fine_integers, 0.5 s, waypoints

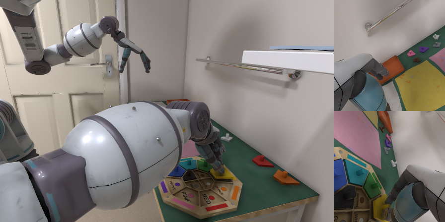R 614 -202 792, 47 -19 -86, 55 83 11, 0, tips 22 42 153, 25 70 155, 9 56 79. L 435 415 1015, 0 0 -100, -100 0 0, 119, tips 21 14 152, 30 -130 154, 6 -130 154. Base. Camera 302 -633 1128, 28 91 -31, 96 -29 3
61385,-20242,79172,7921,24928,-548,27,2154,4200,15279,2492,6982,15499,885,5551,7874,43485,41550,101520,-22209,22217,-8,11900,2139,1354,15193,2994,-12961,15359,581,-13012,15448,0,0,0

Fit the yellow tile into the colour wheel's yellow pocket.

61417,-20376,78703,8070,24653,-178,0,2332,5289,14978,2623,5921,15113,886,5552,7862,43511,41562,101514,-22210,22218,-8,11900,2139,1350,15195,2994,-12958,15361,581,-13009,15449,18,-3,1
